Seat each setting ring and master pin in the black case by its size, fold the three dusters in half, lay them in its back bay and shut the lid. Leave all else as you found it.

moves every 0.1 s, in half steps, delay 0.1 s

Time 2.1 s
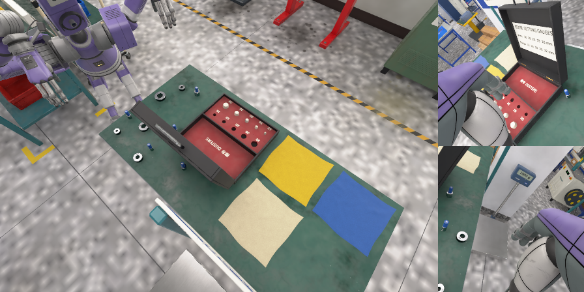C564 R356645382500600500549500413096t515488623i521606624m504606625r487607622e282638395 L446622451500600500451500587096t515512623i521394624m504394625r487393622e424620529

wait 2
Li501500500r500511501
Li502500500m501500500r500542494
Lm502500500r502564467
Li502500500r503551448
Lr502524455
Lr501503476
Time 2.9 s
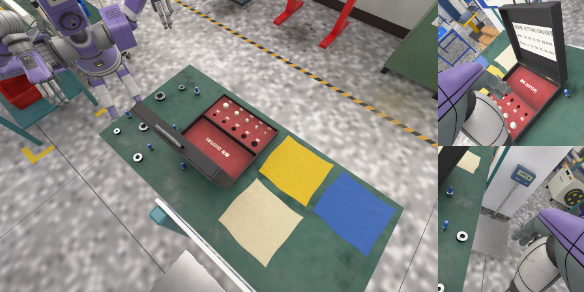C564 R356645382500600500549500413096t515488623i521606624m504606625r487607622e282638395 L446622451500600500451500587096t515512623i523394624m506394625r489457591e424620529

Lr500500492
Li500502501r500500496
R491502497 L498508498500504500500t500494501i500508501m500506500r500500498
R477506494500498500500 L491522497500510500500t500489501m500512500
R461512488 L485540496500516500500t500492501
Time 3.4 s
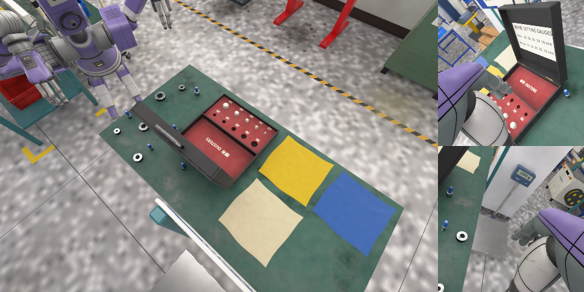C564 R356645382500600500549500413096t515488623i521606624m504606625r487607622e281638395 L445622450500600500452500588096t515511623i524398625m506395625r490460566e424620529

R449516485500496500500 L483552497500522500500t500494500i500504500m500505500
R438520482500496500500 L481562495500528500500t500494501m500502500
R429522480500496500500 L477570494500530500500t500484501i499509501m500507500r500499498
R428522480500494500500 L476572492500530500500t500496500i500501500m500502500r500499500
R427522478 L476576492500532502500t500504499m500499500r500500501
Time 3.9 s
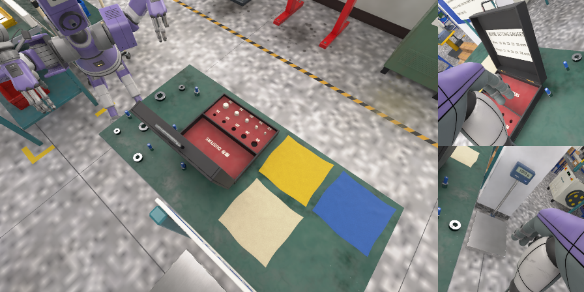C564 R341650377500600500552499415096t515488623i521606624m504606625r487607622e267645394 L440637449501600500472500596074t515497625i524407626m506407625r490460566e431630534

R427522478500496502500 L475576494500532502500
R425522478500494502500 L475574494500532500500
R425522478 L477574494500532500500
R425522478502496500500 L476576492500532502500
R427522478502494500500e439528533 L476574492500532502500
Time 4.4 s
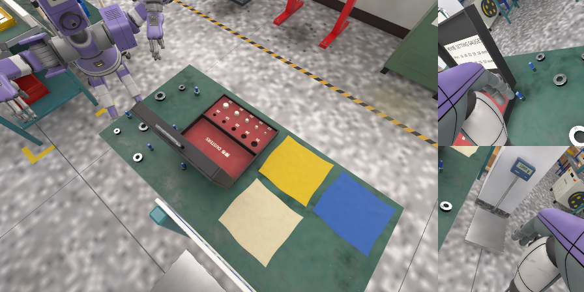C564 R321656371500600500556500417096t515488623i521606624m504606625r487607622e249655398 L434658447501600500502500600079t515500624i524406626m506406625r490460566e438643537

R425524478500494500500 L474576492500532500500
R426522480 L475574494500532500500
R425522478500496502500 L475576494500532500500
R427522478500494502500 L476572492500532500500
R425522477500494500500 L476574492500532500500
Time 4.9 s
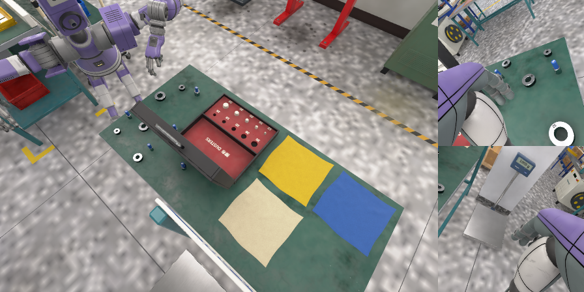C564 R298663365500600500560500420096t515488623i521606624m504606625r487607622e232665409 L426680445500600500535500594079t515500624i524406626m506406625r490460566e443655537

R431520479500496500500 L479566494500528502500
R442518484500498500500 L481560495500526502500
R455514487500498500500 L485548496500520500500
R466510490 L489534498500514500500
R481506493 L492520499500508500500
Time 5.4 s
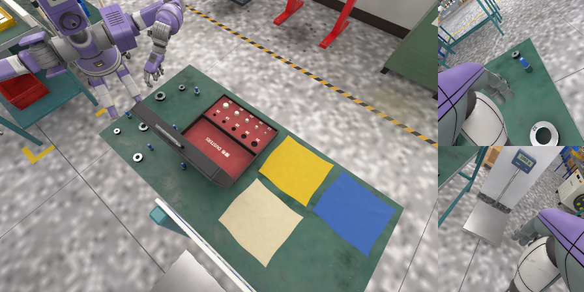C564 R283667361500600500563500422096t515488623i521606624m504606625r487607622e227669415 L421695444500600500555500583079t515500624i524406626m506406625r490460566e444657535

R493502497
R498500500
hold
hold
R502500500500498500500 L500506498
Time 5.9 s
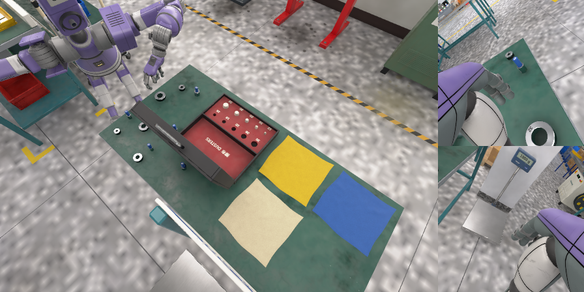C564 R281668360500600500563500422096t515488623i521606624m504606625r487607622e226669416 L420698444500600500558500581079t515500624i524406626m506406625r490460566e444658534

L499518494
L497534492
L495544493500502500500
L495554495
L497560496
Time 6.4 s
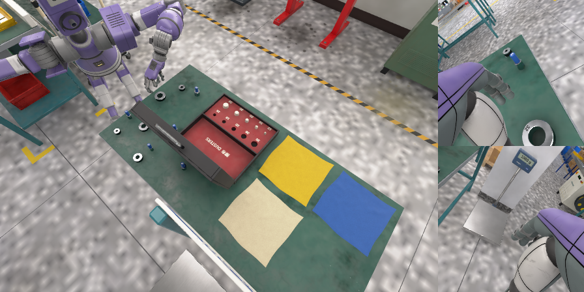C564 R281668360500600500564500423096t515488623i521606624m504606625r487607622e226669416 L419706442500600500559500581079t515500624i524406626m506406625r490460566e445659533

L500560500
L500552500
L500540500
L500530500
L500518500
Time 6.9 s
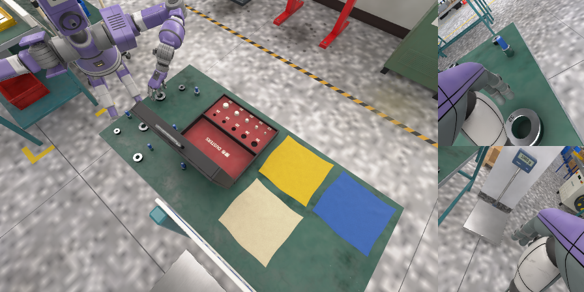C564 R281668360500600500564500423096t515488623i521606624m504606625r487607622e226669416 L419719442500600500559500581079t515500624i524406626m506406625r490460566e446661532

hold
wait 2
L500500500
L500502500
L500506500
L500506500
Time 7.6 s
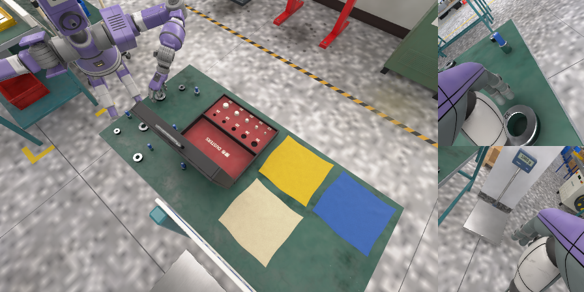C564 R281668360500600500564500423096t515488623i521606624m504606625r487607622e226669416 L419722442500600500559500581079t515500624i524406626m506406625r490460566e446662532

L500504500
L500504500
L500506500
L500506500
L500506500
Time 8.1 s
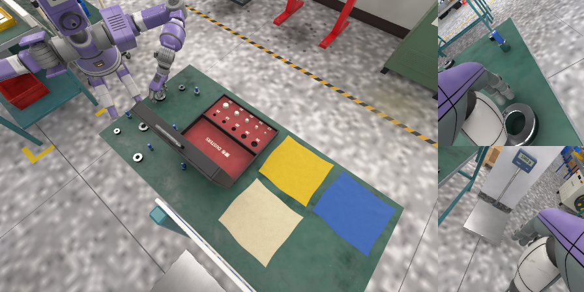C564 R281668360500600500564500423096t515488623i521606624m504606625r487607622e226669416 L419723442500600500559500581079t515500624i524406626m506406625r490460566e446662531

L500504500
L500504500
L500504500
L500506500
L500506500
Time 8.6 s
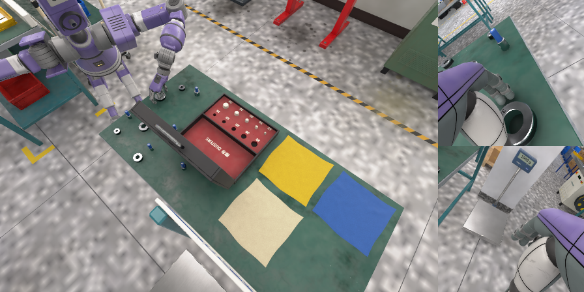C564 R281668360500600500564500423096t515488623i521606624m504606625r487607622e226669416 L419725442500600500559500581079t515500624i524406626m506406625r490460566e446662531

L500504500
L500504500
L500506500
L500500500m501499500
hold
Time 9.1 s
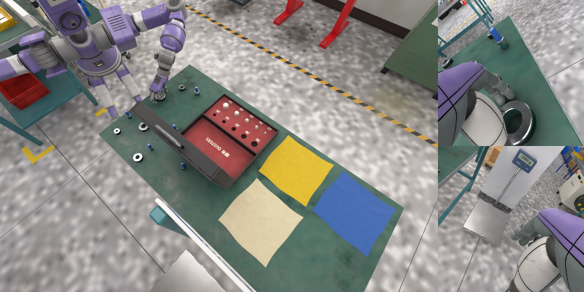C564 R281668360500600500564500423096t515488623i521606624m504606625r487607622e226669416 L419725442500600499559501581079t515500624i524406626m506406625r490460566e446662531

hold
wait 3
L500498500t500495500i500502499m500504500
Lt500490500i500508500m500509500
Lt500487500i500512500m500512500
Lt500487500i500513500m500512500
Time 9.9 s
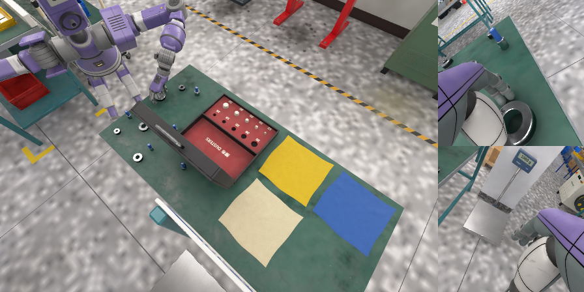C564 R281668360500600500564500423096t515488623i521606624m504606625r487607622e226669416 L419725442500600500559500581071t515496624i524409625m507410625r490460566e446662531

Lt500497500i500501500m500501500r500500499
Lt500492500i500502500m500502500r500500498
Lt501485499i499505500m499504499r500500497
Lt501480497i499509499m499508498r500500497
Lr500500497
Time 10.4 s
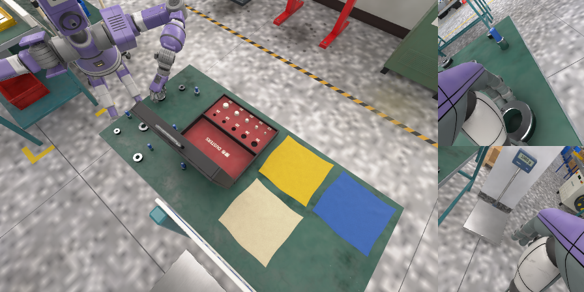C564 R281668360500600500564500423096t515488623i521606624m504606625r487607622e226669416 L419725442500600500559500581052t515486624i524418625m507418625r490460565e446662531

Lt501480496i499512498m500511498r500500497
Li499512499r500500497
Lt501481497r500500497
Lr500499497
hold
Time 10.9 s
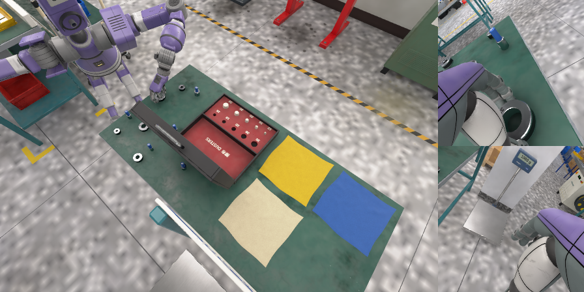C564 R281668360500600500564500423096t515488623i521606624m504606625r487607622e226669416 L419725442500600500559500581050t515485624i523419625m506419625r490460560e446662531

L500496500
L500484500r500499498
L500470500
L500454500
L502440500498496500500
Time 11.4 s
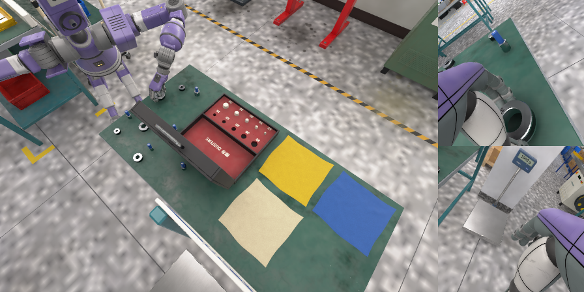C564 R281668360500600500564500423096t515488623i521606624m504606625r487607622e226669416 L419722442500600500559500581051t515485624i523419625m506420625r490458557e446662532

L508436497500488500500
L513434494500478500500
L519440491500472500500
L521446492500470500500
L519452493500472500500
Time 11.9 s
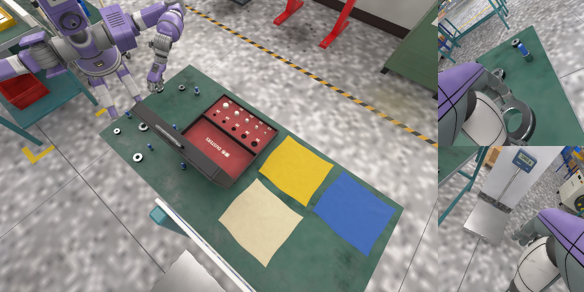C564 R281668360500600500564500423096t515488623i521606624m504606625r487607622e226669416 L422705440500600500546500589051t515485624i523419625m506420625r490458556e445659534

L515460493500476500500
L511468494500482500500
L507476495500488500500
L504488497
L502496500t500479497r500499499
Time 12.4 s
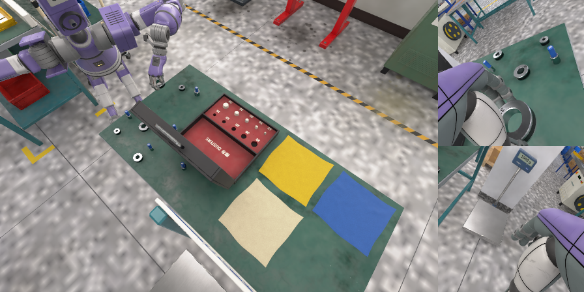C564 R281668360500600500564500423096t515488623i521606624m504606625r487607622e226669416 L426696439500600500527500596051t515485624i523419625m506420625r490458556e443655535

hold
hold
B501500501
B508502509
B521506524
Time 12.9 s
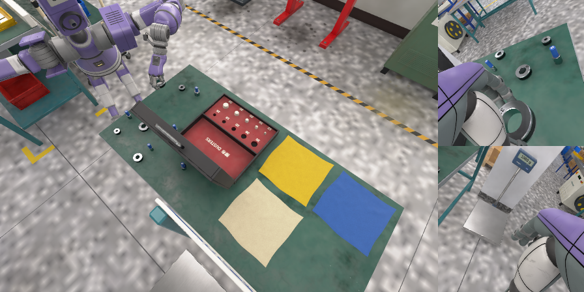C564 R281668360500600500564500423096t515488623i521606624m504606625r487607622e227669414 L426695439500600500527500596050t514485625i523419625m506420625r490457555e444655535

B535510541
B546514553
B552516560
B555517563
B552516561
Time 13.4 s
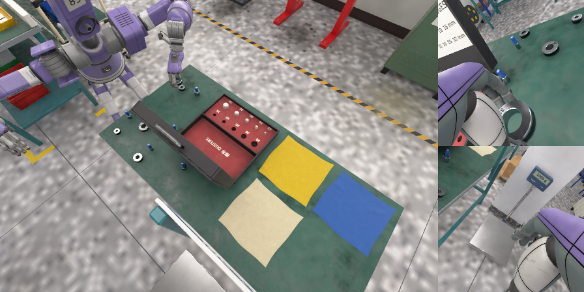C564 R320668342500600500575500434096t515488623i521606624m504606625r487607622e257669389 L451695443500600499511500599050t514485625i523420625m506420625r490457555e453655541

B545514554
B535511542
B521507525
B508502509
Lt502479496
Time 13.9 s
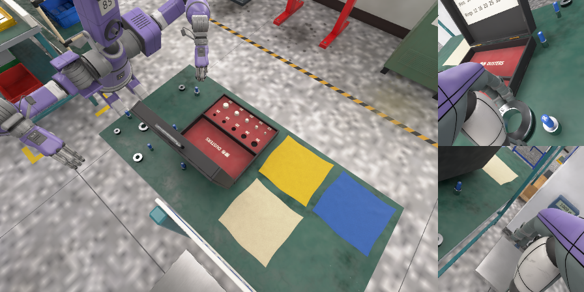C564 R367668330500600500586500448096t515488623i521606624m504606625r487607622e296669365 L478696452500600500494500600050t514485625i523420625m506420625r490457555e462655549

hold
hold
hold
hold
hold
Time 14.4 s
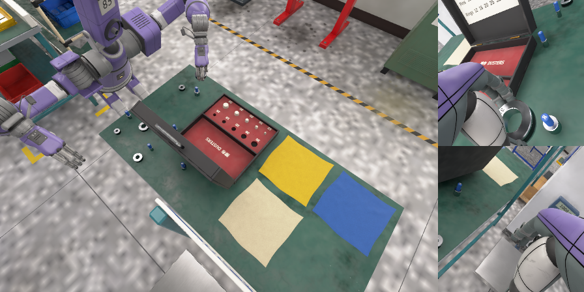C564 R366668330500600500586500448096t515488623i521606624m504606625r487607622e295669365 L477695452500600500494500600050t514485625i523419625m506420625r490457555e462655549

L510498490
L525498477
L537498467
L544496460
L553496452
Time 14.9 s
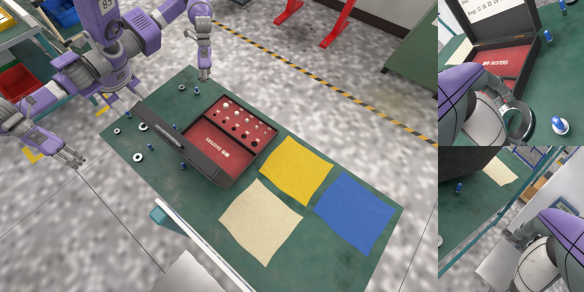C564 R366668330500600500586500448096t515488623i521606624m504606625r487607622e296669364 L482695448500600500494500600050t514485625i523419625m506420625r490457555e463650544

L558496447
L560498447
L560496447
L560496447
L558496447
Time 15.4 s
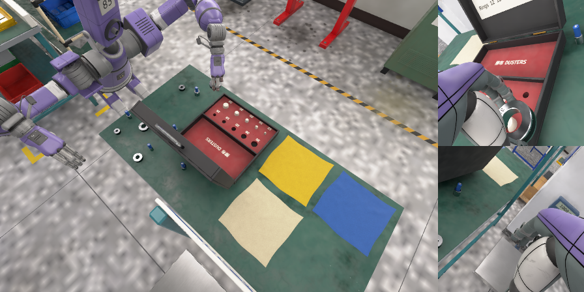C564 R366668330500600500586500448096t515488623i521606624m504606625r487607622e296669364 L499694433500600500494500600050t514485625i523419625m506420625r490457555e470643522

L551496455
L544496462
L533498470
L523498480500502498500
L510498490
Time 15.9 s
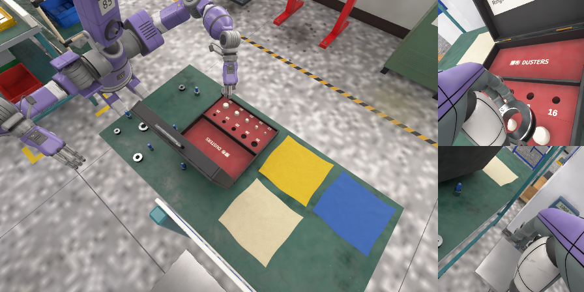C564 R366668330500600500586500448096t515488623i521606624m504606625r487607622e296669364 L511694422500600500494500600050t514485625i523419625m506420625r490457555e474644508

L502498498
hold
hold
hold
Lt503479496m500509499
L498504500
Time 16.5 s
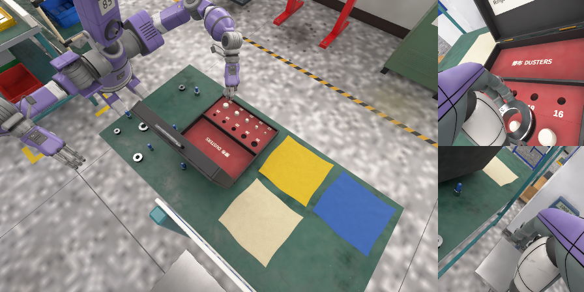C564 R366668330500600500586500448096t515488623i521606624m504606625r487607622e296669364 L512694421500600500495500600050t514485625i523419625m506420625r490457555e474644508

L496512501
L494524501
L492532501500498502500
L490540502
L490544502
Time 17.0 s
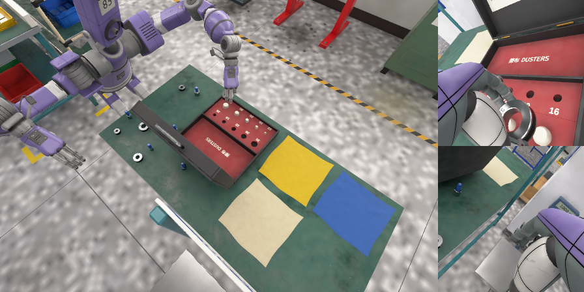C564 R366668330500600500586500448096t515488623i521606624m504606625r487607622e296669364 L511699421500600500494500600050t516485625i524419626m506420625r490457555e474645509

L492548501
L496542501
L498532500
L500522500t500480496
L500512500
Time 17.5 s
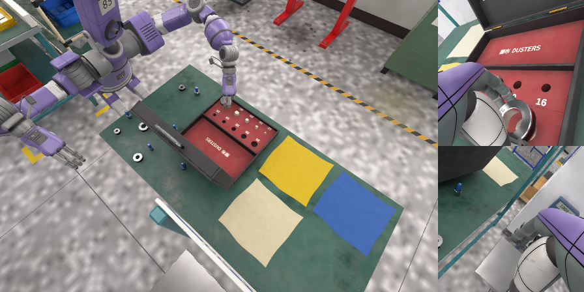C564 R366668330500600500586500448096t515488623i521606624m504606625r487607622e296669364 L509711422499600500494500600050t516485625i524419626m506420626r490457555e476649509

L500504500
hold
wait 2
L500500498
L500502498
L498504498500502498500
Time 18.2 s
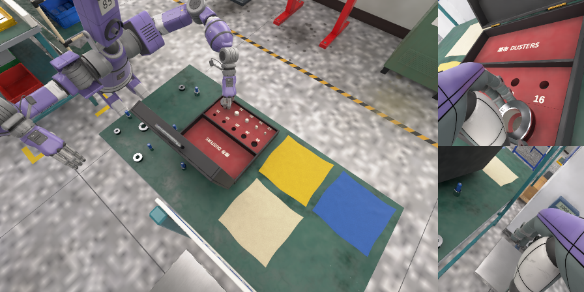C564 R366668330500600500586500448096t515488623i521606624m504606625r487607622e296669364 L509713421499600500494500600050t515485624i524419626m506419626r490457555e476650509

L498506500
L500506502
L500506500
L500506500
L500506500
